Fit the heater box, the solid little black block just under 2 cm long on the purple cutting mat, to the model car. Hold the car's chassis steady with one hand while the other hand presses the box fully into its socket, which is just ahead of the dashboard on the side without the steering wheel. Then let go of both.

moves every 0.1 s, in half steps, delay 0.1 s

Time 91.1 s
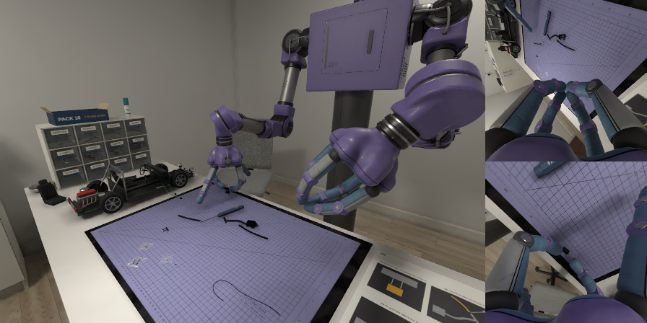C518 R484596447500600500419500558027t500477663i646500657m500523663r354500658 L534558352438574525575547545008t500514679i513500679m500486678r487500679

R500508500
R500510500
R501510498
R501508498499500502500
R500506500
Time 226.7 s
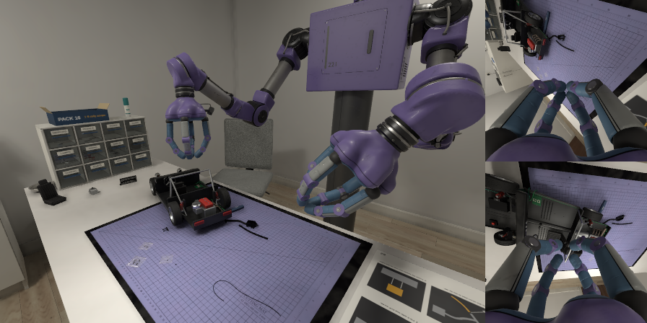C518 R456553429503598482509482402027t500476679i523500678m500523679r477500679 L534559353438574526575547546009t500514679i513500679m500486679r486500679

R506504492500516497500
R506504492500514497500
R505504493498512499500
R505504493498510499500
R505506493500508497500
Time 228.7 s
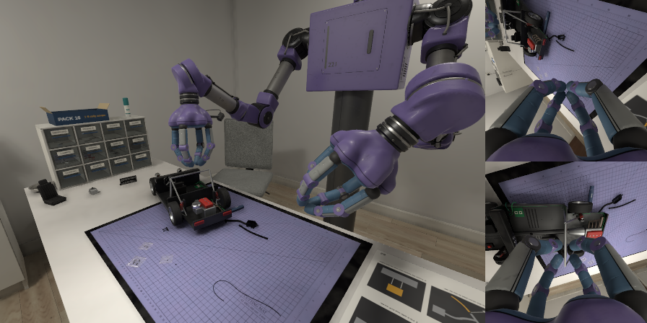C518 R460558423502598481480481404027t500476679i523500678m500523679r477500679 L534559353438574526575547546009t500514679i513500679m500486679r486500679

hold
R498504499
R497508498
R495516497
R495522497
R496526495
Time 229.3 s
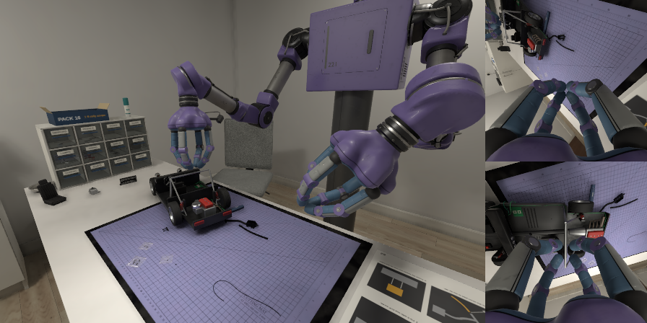C518 R459561422502598481480482404027t500476679i523500678m500523679r477500679 L534559353438574526575547546009t500514679i513500679m500486679r486500679

R497524493
R499522494
R501520496
R501520498
R501518498
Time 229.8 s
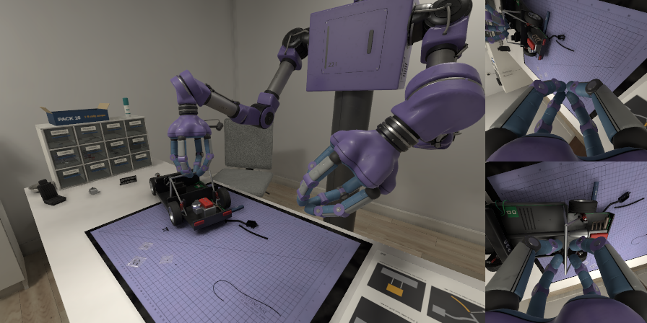C518 R459567421502598481480482404027t500476679i523500678m500523679r477500679 L534559353438574526575547546009t500514679i513500679m500486679r486500679

R501512498
R501506498
hold
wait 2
Rt500505500i496500500m500495500r504500500
hold
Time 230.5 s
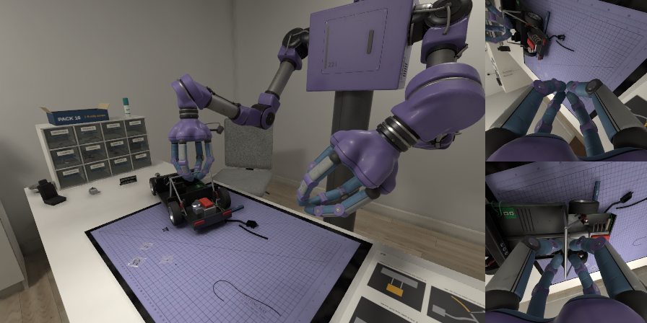C518 R459569421502598481480481404027t500476679i523500678m500523679r477500679 L534559353438574526575547546009t500514679i513500679m500486679r486500679

Rt500505500i496500500m500495500r505500500
Rt500505500i495500500m500495500r505500500
Rt500505500m500495500r505500500
Rt500505500i495500500m500495500r505500500
Rt500505500i495500500m500494500r505500500
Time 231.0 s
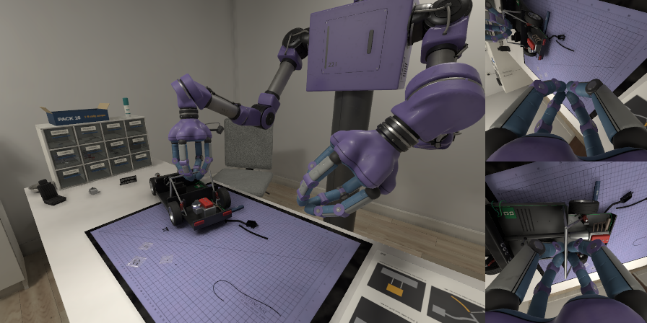C518 R459569421502598481480481404012t500484679i517500679m500516679r483500679 L534559353438574526575547546009t500514679i513500679m500486679r486500679

Rt500505500i495500500m500494500r505500500
Rt500505500i495500500m500494500r506500500
Rt500506499i494500499m500494499r507500499
Ri493500499r507500499
Rt500506497i492500496m500491495r508500495
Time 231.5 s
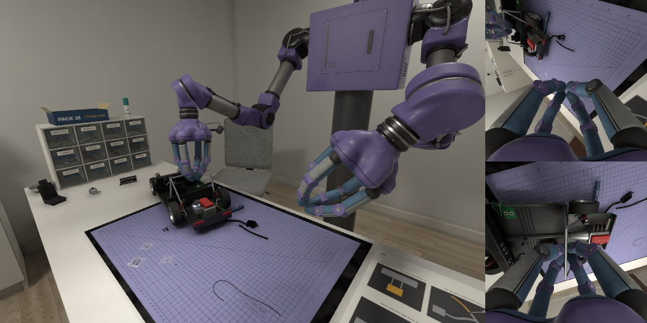C518 R459569421502598481480481404003t500489680i513500681m500511681r488500681 L534559353438574526575547546009t500514679i513500679m500486679r486500679

Rr508500495
Rt500507496i491500495m500489495r509500495
Rm500490496
Rt500507497
hold
Ri492500495
Rt500506496
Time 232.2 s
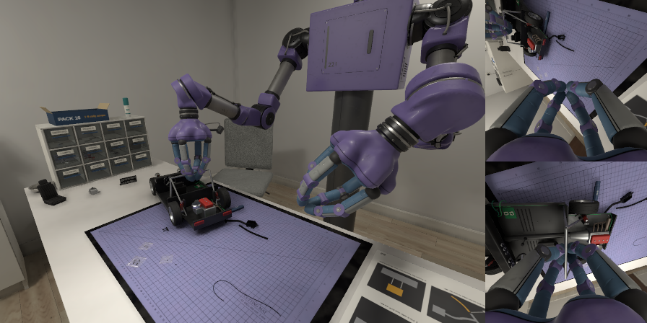C518 R459569421502598481480481404000t500490681i512500681m500510681r488500681 L534559353438574526575547546009t500514679i513500679m500486679r486500679

Rr509500495
Ri492501496m500491495
hold
Rt500506497i492500496r508500495
hold
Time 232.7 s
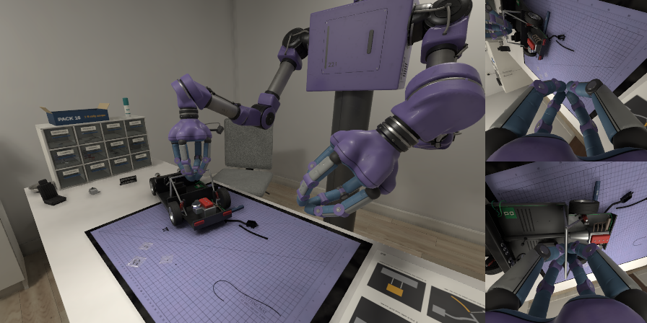C518 R459569421502598481480481404000t500490680i512500680m500510681r488500681 L534559353438574526575547546009t500514679i513500679m500486679r486500679

Rm501492496r508501496
Ri493500496
R499500502t500505497
R499498502r508500496
R498494503m500492495r507500496
R498492503t500509495i488500493m500488492r512500493
R498490503t500515492i480500488m500478487r521500488
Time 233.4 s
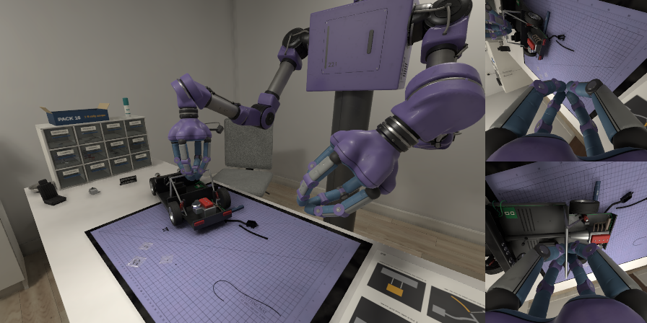C518 R459569421502598481480481404001t500490680i512500680m501510681r488500681 L534559353438574526575547546009t500514679i513500679m500486679r486500679

R498488503t500515492i480501488m500478487r521499487
R498484503498500499500t500516490i478501486m501476485r523499485
R498480503t500518488i475501483m501472481r527499482
R496478502t500521487i471501481m500469479r530499480
R497476500t500523485i468502478m500466476r533499477
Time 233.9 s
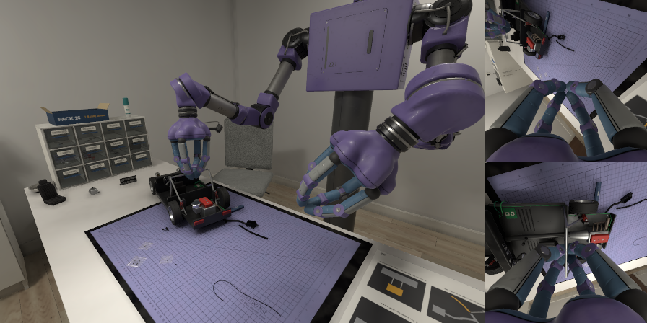C518 R458568422503598481480482404000t500491679i510498679m500508680r490501680 L534559353438574526576547546009t500514679i513500679m500486679r486500679

R498476503t500525483i466502475m501464473r536499474
R498468503
R498470503m501464473
Rr535499473
Rt500525483
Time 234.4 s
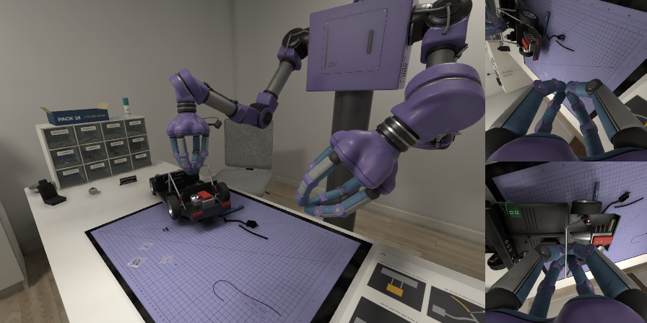C518 R457564423502598480480481404000t500492679i509498679m499508680r491501680 L534559353438574526575547546009t500514679i513500679m500486679r486500679

hold
hold
hold
hold
hold
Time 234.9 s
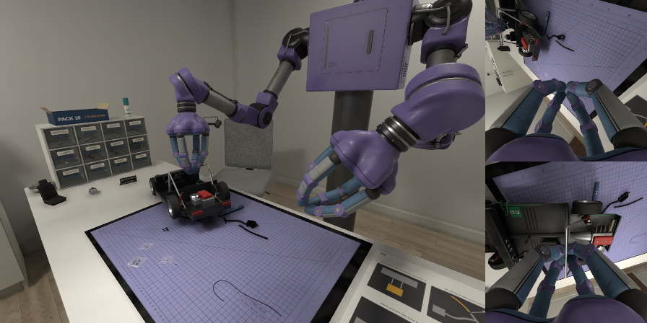C518 R457564423503598480480481404000t500492679i509498679m499508680r491501680 L534559353438574526575547546009t500514679i513500679m500486679r486500679

hold
R498486503
R497486505
R494488508
R491488513498502499500
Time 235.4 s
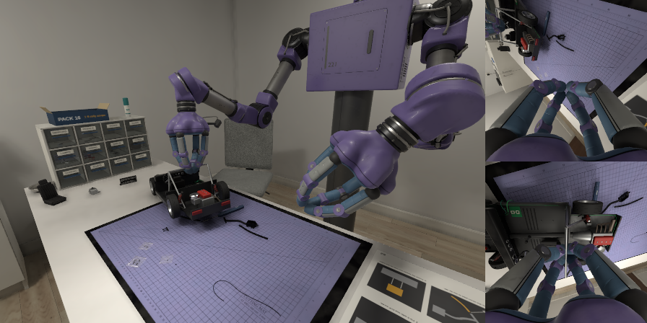C518 R457564423502598480480481404000t500492679i509498679m499508680r491501680 L534559353438574526575547546009t500514679i513500679m500486679r486500679

R487488518
R485488521
R480488528498502499500
R478488531
R475488536498502499500
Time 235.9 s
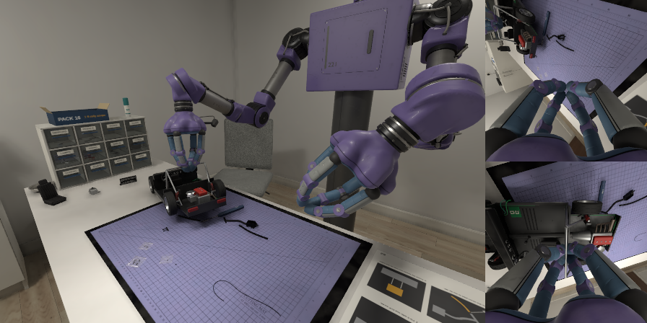C518 R453564428503598479478480404000t500492679i509498679m499508680r491501680 L534559352438574526575547546009t500514679i513500679m500486679r486500679

R473488535498502499500
R470488532497506500500
R470488525497508500500
R467488518498510499500
R465488512497514498500
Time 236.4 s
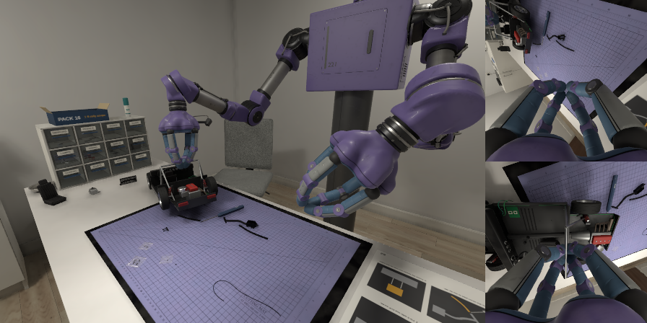C518 R446564436503597477474479406000t500491679i508498679m499508680r491501680 L534559353438574526575547546009t500514679i513500679m500486679r486500679

R461486507497520500500
R463486501497522500500
R460486494497524500500
R457488492497526500500
R456488489497526500500
